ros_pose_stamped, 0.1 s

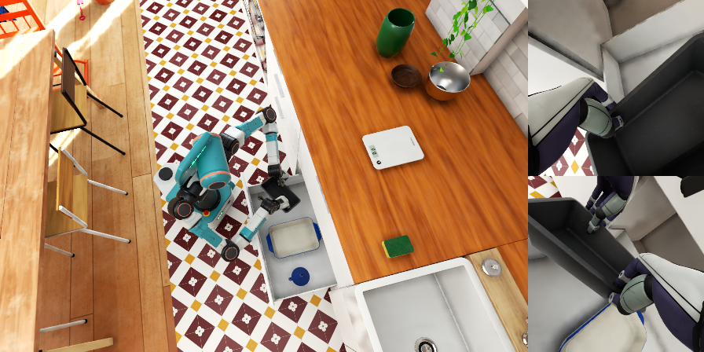R 484 171 238, 4 -9 -100, 28 96 -7, 0, tips 15 40 122, 20 52 120, 4 52 123, -15 51 119, -29 62 107. L 406 305 224, -13 -33 -93, -34 -87 36, 0, tips 15 -40 122, 21 -52 120, 4 -51 123, -13 -50 119, -28 -63 107. Camera 762 -306 2014, -24 31 -92, 85 52 -5
right_pose: {position: {x: 0.4845, y: 0.1710, z: 0.2379}, orientation: {x: 0.143, y: 0.989, z: -0.040, w: 0.025}}
right_gripper: {position: 0.0000}
right_thumb: {thumb_x: 0.0149, thumb_y: 0.0399, thumb_z: 0.1215}
right_index: {index_x: 0.0203, index_y: 0.0519, index_z: 0.1202}
right_middle: {middle_x: 0.0037, middle_y: 0.0515, middle_z: 0.1227}
right_ring: {ring_x: -0.0153, ring_y: 0.0510, ring_z: 0.1191}
right_little: {little_x: -0.0290, little_y: 0.0624, little_z: 0.1072}
left_pose: {position: {x: 0.4063, y: 0.3052, z: 0.2239}, orientation: {x: 0.966, y: -0.182, z: -0.033, w: 0.178}}
left_gripper: {position: 0.0000}
left_thumb: {thumb_x: 0.0152, thumb_y: -0.0404, thumb_z: 0.1220}
left_index: {index_x: 0.0210, index_y: -0.0524, index_z: 0.1204}
left_middle: {middle_x: 0.0041, middle_y: -0.0513, middle_z: 0.1231}
left_ring: {ring_x: -0.0128, ring_y: -0.0499, ring_z: 0.1191}
left_little: {little_x: -0.0277, little_y: -0.0628, little_z: 0.1071}

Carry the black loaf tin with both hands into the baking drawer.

right_pose: {position: {x: 0.5095, y: 0.1590, z: 0.2203}, orientation: {x: 0.077, y: 0.995, z: -0.060, w: 0.027}}
right_thumb: {thumb_x: 0.0217, thumb_y: 0.0789, thumb_z: 0.0960}
right_index: {index_x: 0.0200, index_y: 0.0432, index_z: 0.1173}
right_middle: {middle_x: 0.0064, middle_y: 0.0299, middle_z: 0.1080}
right_ring: {ring_x: -0.0105, ring_y: 0.0406, ring_z: 0.1139}
right_little: {little_x: -0.0276, little_y: 0.0627, little_z: 0.1072}
left_pose: {position: {x: 0.4088, y: 0.2794, z: 0.2004}, orientation: {x: 0.977, y: -0.106, z: -0.020, w: 0.186}}
left_thumb: {thumb_x: 0.0195, thumb_y: -0.0814, thumb_z: 0.0940}
left_index: {index_x: 0.0194, index_y: -0.0316, index_z: 0.1110}
left_middle: {middle_x: 0.0057, middle_y: -0.0323, middle_z: 0.1112}
left_ring: {ring_x: -0.0111, ring_y: -0.0419, ring_z: 0.1153}
left_little: {little_x: -0.0275, little_y: -0.0628, little_z: 0.1071}
